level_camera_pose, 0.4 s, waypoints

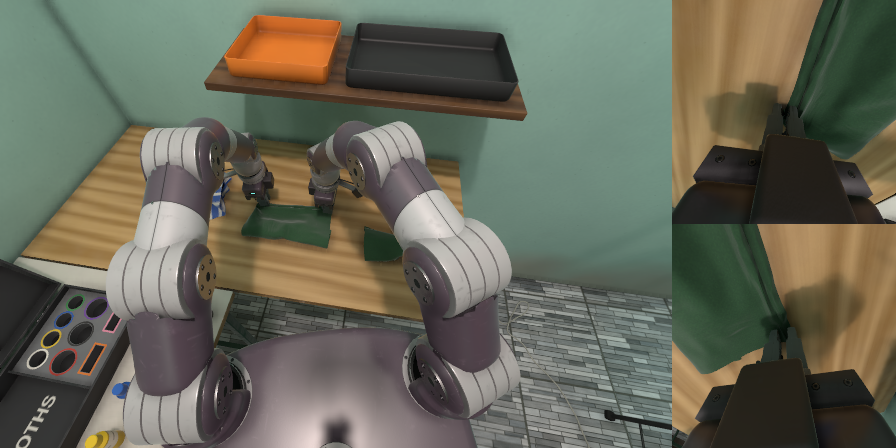R -22 680 515, 2 99 14, 17 -14 97, 12. L -211 681 542, 3 99 12, 0 12 -99, 10. Base. Head -6 56. Camera 1460, 0 83 56, 100 0 0
R495670379502599514517486597012 L447670386503599512500512401010 B500500500 E500500

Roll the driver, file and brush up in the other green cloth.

R495669379502599514518486597025 L447669386503599513501513401022 E501500
